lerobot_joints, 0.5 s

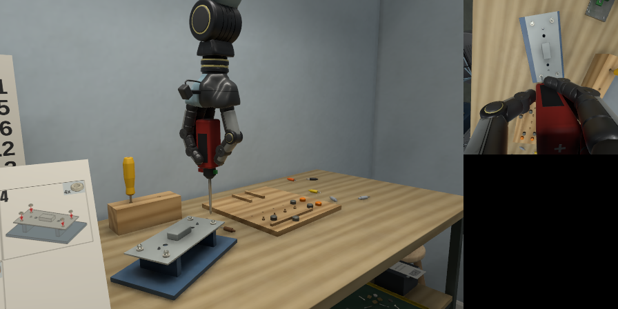R joints 8 50 -2 113 8 14 -5, 655 -106 225, 6 -1 -100, 97 -22 6, 36, tips 0 -19 174, 30 14 176, 0 40 179, -30 12 176. Torso joints 800. Camera 296 537 349, 43 -89 -17, -90 -43 -2
{"j1.pos": 8.0, "j2.pos": 49.9, "j3.pos": -2.4, "j4.pos": 112.9, "j5.pos": 7.9, "j6.pos": 13.8, "j7.pos": -4.5, "grip.pos": 24, "thumb_x.pos": 0.0, "thumb_y.pos": -18.9, "thumb_z.pos": 174.0, "index_x.pos": 30.3, "index_y.pos": 13.8, "index_z.pos": 175.7, "middle_x.pos": 0.0, "middle_y.pos": 40.4, "middle_z.pos": 178.8, "ring_x.pos": -30.3, "ring_y.pos": 12.3, "ring_z.pos": 175.5, "t1.pos": 800.3}

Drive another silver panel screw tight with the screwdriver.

{"j1.pos": -3.2, "j2.pos": 49.1, "j3.pos": -4.6, "j4.pos": 114.5, "j5.pos": 12.4, "j6.pos": 13.3, "j7.pos": 4.8, "grip.pos": 13, "thumb_x.pos": 0.0, "thumb_y.pos": -3.9, "thumb_z.pos": 168.0, "index_x.pos": 30.3, "index_y.pos": 10.6, "index_z.pos": 174.9, "middle_x.pos": 0.0, "middle_y.pos": 19.4, "middle_z.pos": 175.3, "ring_x.pos": -30.3, "ring_y.pos": 9.4, "ring_z.pos": 174.7, "t1.pos": 800.4}
